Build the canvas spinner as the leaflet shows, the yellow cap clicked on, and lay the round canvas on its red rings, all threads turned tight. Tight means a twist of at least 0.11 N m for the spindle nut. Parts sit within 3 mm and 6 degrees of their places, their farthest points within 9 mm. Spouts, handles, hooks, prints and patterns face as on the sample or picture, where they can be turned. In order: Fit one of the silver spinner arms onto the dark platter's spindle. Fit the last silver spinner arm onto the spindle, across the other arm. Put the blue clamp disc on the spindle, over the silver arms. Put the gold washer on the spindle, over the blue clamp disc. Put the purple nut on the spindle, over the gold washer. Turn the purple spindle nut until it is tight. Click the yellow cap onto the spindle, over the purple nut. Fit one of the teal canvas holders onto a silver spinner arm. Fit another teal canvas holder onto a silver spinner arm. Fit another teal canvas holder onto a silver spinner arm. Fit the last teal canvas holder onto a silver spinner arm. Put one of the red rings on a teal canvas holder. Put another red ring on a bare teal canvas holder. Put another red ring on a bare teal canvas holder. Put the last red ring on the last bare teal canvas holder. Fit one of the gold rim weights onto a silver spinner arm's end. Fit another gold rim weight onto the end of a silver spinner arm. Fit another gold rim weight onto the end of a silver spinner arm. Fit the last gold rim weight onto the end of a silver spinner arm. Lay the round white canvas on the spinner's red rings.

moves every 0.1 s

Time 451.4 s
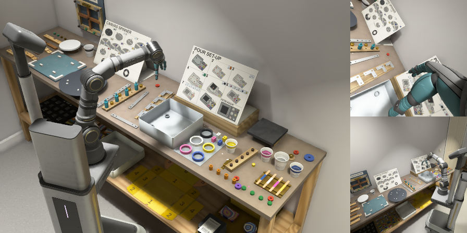C537 R469766687500600500529500596081t513490603i518589604m503590605e400734621

hold
B500501500
B502505499
B504510497
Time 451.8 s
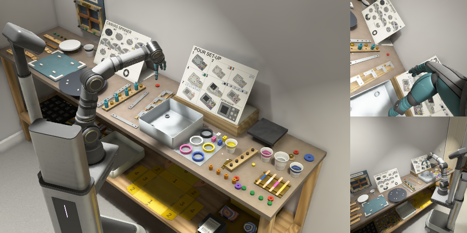C537 R469766688500600500529500596081t513490603i518589604m503590605e399734621

R499500502 B506516495
B507521494
B509525493
B511530491
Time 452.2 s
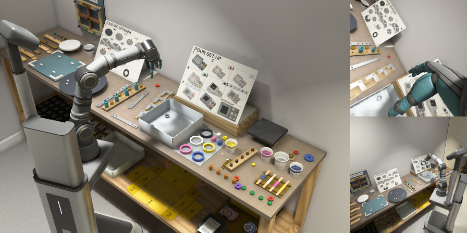C537 R463766691500600500530500595081t513490603i518589604m503590605e392734626

B514535490
B515539489
B516543487
B518547486
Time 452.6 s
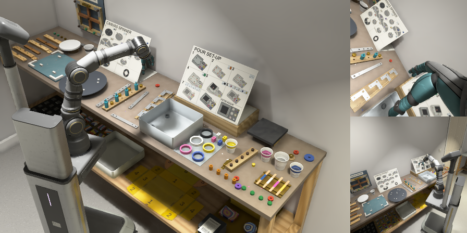C537 R453766699500600500534500594081t513490603i518589604m503590605e380734637

B520551485
B521555484
B522558483
B523560483
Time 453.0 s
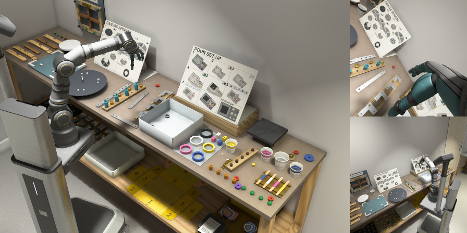C537 R436766713500600500539500592081t513490603i518589604m503590605e362734652

B524563482
B525565481
B526567480
B526569480
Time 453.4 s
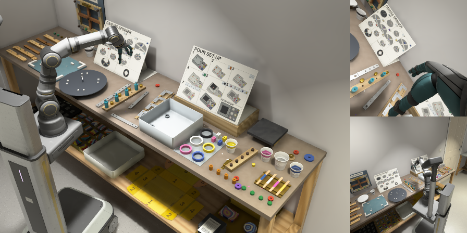C537 R419766728500600500544500590081t513490603i518589604m503590605e342734671

B526570479
B527571479
B528571479
B528571479
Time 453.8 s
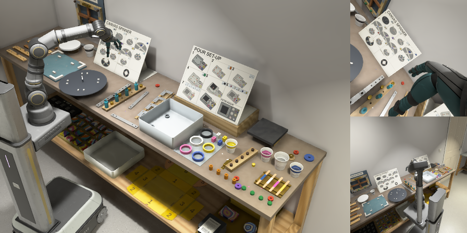C537 R401766746500600500549500587081t513490603i518589604m503590605e321734694

B527570479
B527570480
B527569480
B526568480
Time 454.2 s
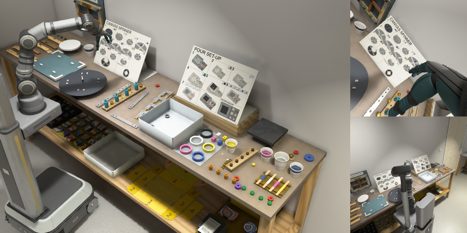C537 R385766764500600500554500584081t513490603i518589604m503590605e302734717

B525566481
B524564482
B523561482
B522558483
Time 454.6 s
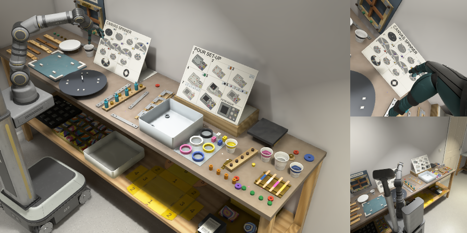C537 R372766782500600500559500581081t513490603i518589604m503590605e286734739

B521555484
B520552485
B519548486
B517544487
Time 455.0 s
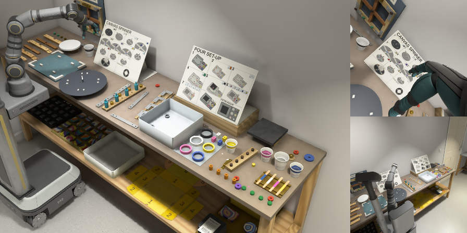C537 R362766796500600500562500578081t513490603i518589604m503590605e273734758

B515540488
B513536489
B512531491
B510527493
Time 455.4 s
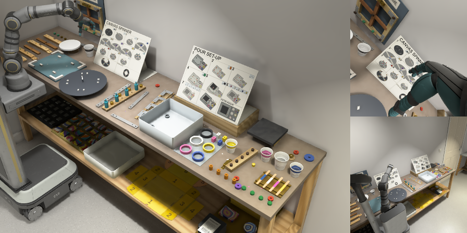C537 R355766806500600500565500576081t513490603i518589604m503590605e265734772

B508522494
B506517495
B504511496
B502506498
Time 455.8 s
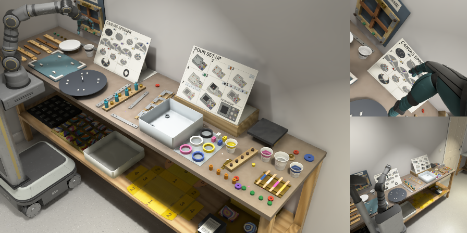C537 R352766811500600500566500575081t513490603i518589604m503590605e262734779

hold
hold
hold
hold
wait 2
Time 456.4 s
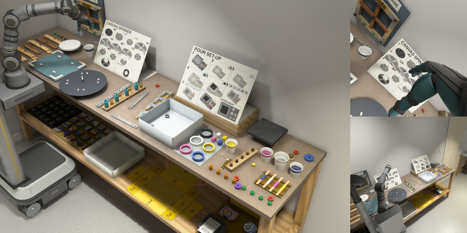C537 R352766811500600500566500575081t513490603i518589604m504590605e261734779

hold
Ri501500500m501500500
Ri502500500m502500500
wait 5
R505505492500506500500t500504501i500492501m500495500
R511511483500512500500t500510501i500487501m500489500
R516517474500517500500t500512501i500487500m500488500
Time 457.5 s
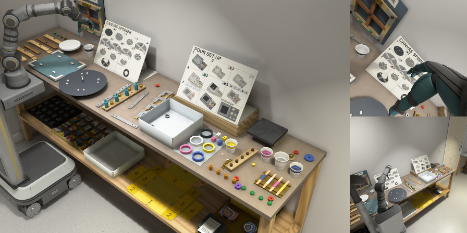C537 R353767809500600500569500573080t513492604i520584605m505587605e261734779

R520520469500520500500t500513500i500489500m500488500
R521522467500522500500t500511500i500488500m500488500
R521522466500523500500t500511500i500490500m500488500
R521522466500523500500t500505500i500495500m500495500
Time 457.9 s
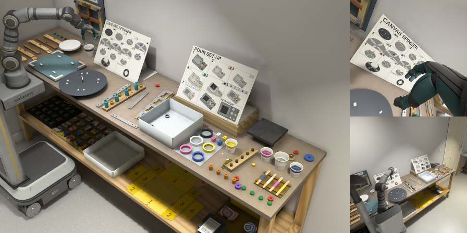C537 R361776797500600500587500550046t513509605i520566605m505569605e262734778

R521522466500524500500t500504500i500497500m500495500
R521522466499523500500t500503500m500496500
R521522466499523500500t500504500
R521522467499523500500i500498500
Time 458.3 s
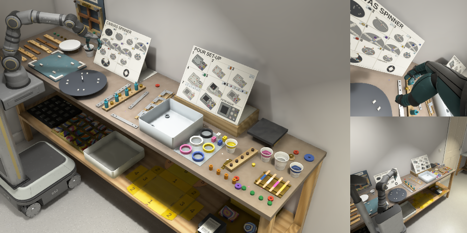C537 R369784784500600500598500522037t513513605i520563605m505563605e266735778

R521522467500523499500t500510498i500495499m500495498
R521521467500523499500t500501500i501500500m501500500
R521522466500523500500i500502500m500501500
R521522466499523500500
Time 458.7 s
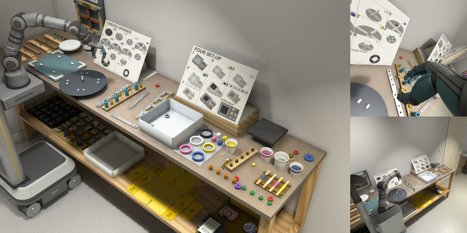C537 R377792772500600501600500493032t513517604i520562605m506562605e273738779

R521522466499523500500
R521522467499523500500
R521522467500523500500
R520523468500522499500
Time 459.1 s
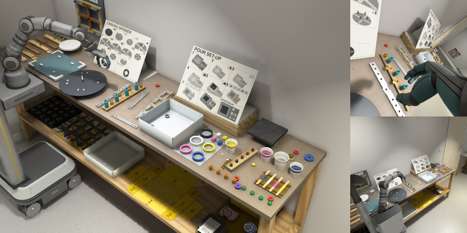C537 R385800759499600500593501464035t513516605i520563605m505563605e283744781

R519523469499521499500
R515521475499517500500
R511517482499512500500
R506510490500507500500
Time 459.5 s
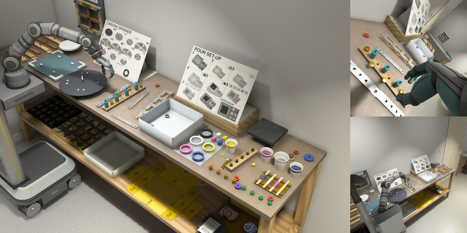C537 R391808750499600500583500444035t513516605i520563605m505563605e292752782

hold
hold
hold
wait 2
R500502501
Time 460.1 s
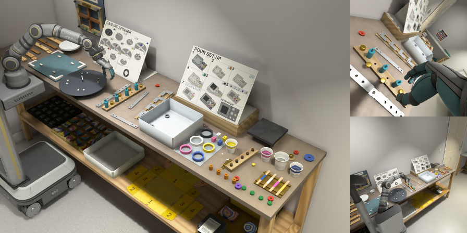C537 R392809748500600500581500442035t513516605i520563605m505563605e293753782

R500507501e499507500
R500515500e499515500
R500523500e500522500
R500529500e500524501
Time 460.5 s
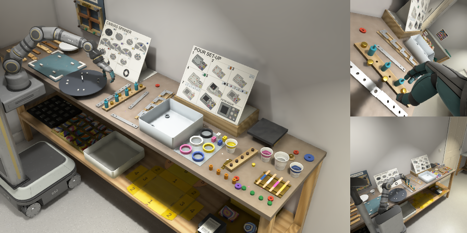C537 R392815748500600500581500442035t513516605i520563605m505563605e293758782

R500528501e500524501
R500525500e500523500
R500521500e499522500
R500521500e499522500
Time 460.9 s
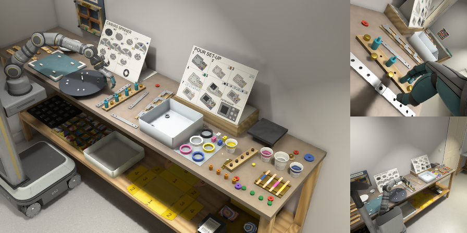C537 R391825748500600500581500442035t513516605i520563605m505563605e294766782

R500521501e499523500
R500522501e499524500
R500524500e500525500
R500522500e500524500
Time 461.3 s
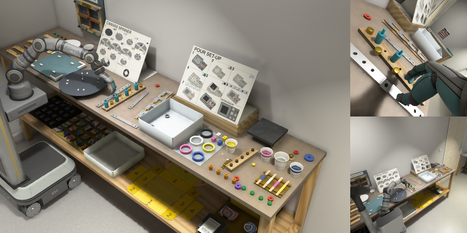C537 R391833748500600500581500442035t513516605i520563605m505563605e293775782

R500516500e499522499
hold
R500502500
hold
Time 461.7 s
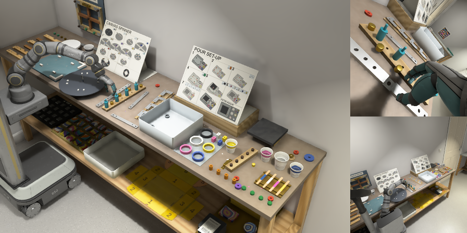C537 R391836748500600500581500442035t513516605i520563605m505563605e293781782

hold
hold
hold
R501511501
R501520502
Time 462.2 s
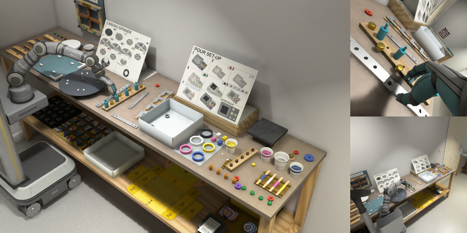C537 R392838749500600500581500442035t513516605i520563605m505563605e293781782

R501524502
R500519501500500499500
R500512500
hold
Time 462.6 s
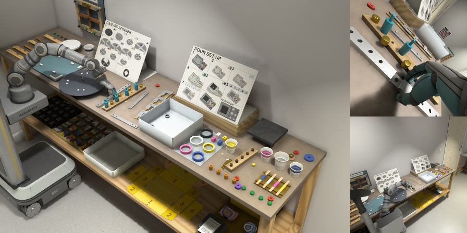C537 R392844749501600500581500442035t513516605i520563605m505563605e294782782

hold
Rt500503500i500498500m500498500
Rt500506500i500495500m500496500
Rm500496500
R500503500i500496500m500496500
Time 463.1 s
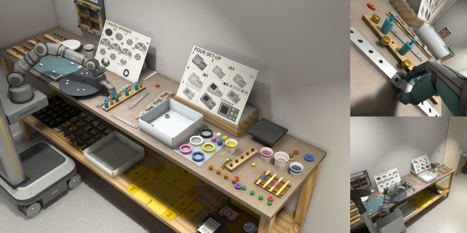C537 R392844749500600501581500442029t512517605i520559605m505559605e295782782

Rt500506499i500496500m500496500
Ri500496500m500496500
Rt500506500i500495500m500495500
Ri500495500m500495500
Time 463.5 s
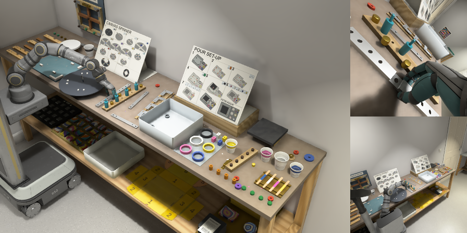C537 R392844749500600501581500442022t513520605i520554605m505554605e294782782

Rt500503500i500495500m500498500
Rt501511497i500496498m500497498
Rt502522493i499492497m500492496
Rt503530488i498488495m499488494
Rm499489495
R501502500499500500500i498486495m499487495
Rt503528489
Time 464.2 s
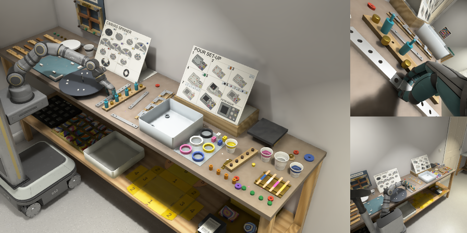C537 R392844749500600500581500442018t513522604i520553605m505553605e294782782

hold
hold
R500492499502500499500
R500481499504500497500
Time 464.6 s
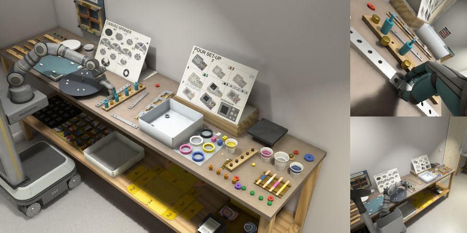C537 R392843749501600501581500442018t513522604i521553605m505553605e294782782

R500469499506500495500
R499464500507500495500
R499467500506500496500
R500475499505500497500
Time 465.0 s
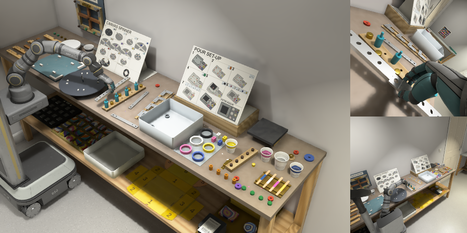C537 R392832749506599509581500442018t513522604i521553605m505553605e291778779

R500486500
R500494500501500499500
hold
hold
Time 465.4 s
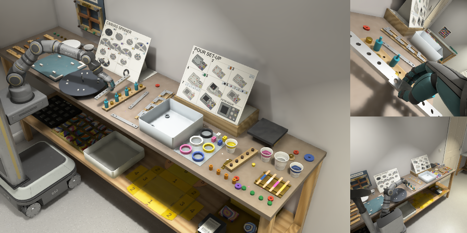C537 R392829749508599511581500442018t513522604i521553605m505553605e290777778

hold
R500489500
R500478500
R500473500
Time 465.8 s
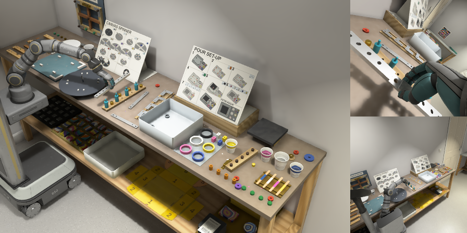C537 R392825749508599511581500442018t513522604i521553605m505553605e290777778

R500477500
R500486500
hold
hold
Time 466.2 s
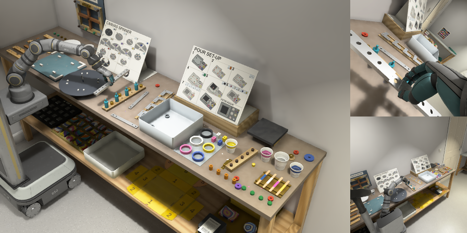C537 R392820749508599511581500442018t513522604i521553605m505553605e290777778

hold
B501500500
B508500501
B518499502
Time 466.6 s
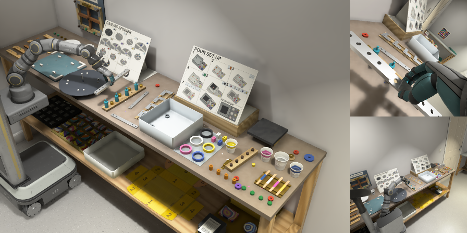C537 R392820749508599511581500442018t513522604i521553605m505553605e290777779

B523499503
B517499502
hold
hold
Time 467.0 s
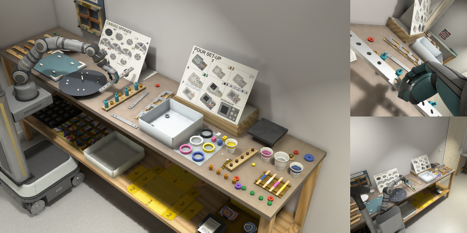C537 R398820756507599510582500442018t513522604i521553605m505553605e295777784

hold
hold
hold
hold
R498499500500501500500
